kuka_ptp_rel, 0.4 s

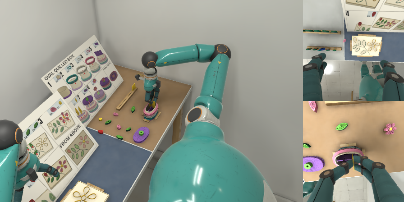R joints 85 117 -43 125 -69 89 -51, 387 -389 79, 0 -5 -100, -2 -100 5, 0, tips 0 -8 145, 12 6 146, -12 7 146. L joints 147 91 -71 109 -55 116 -31, 400 277 260, 0 0 -100, 0 -100 0, 126, tips 0 75 145, 12 -74 147, -12 -74 147. Torso joints 312. Base. Camera -52 467 915, 34 -67 -66, -89 -45 -1

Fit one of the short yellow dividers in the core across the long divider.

R: PTP_REL {A1 -0.95, A2 -0.02, A3 -0.86, A4 0.63, A5 -0.96, A6 -1.70, A7 0.19}
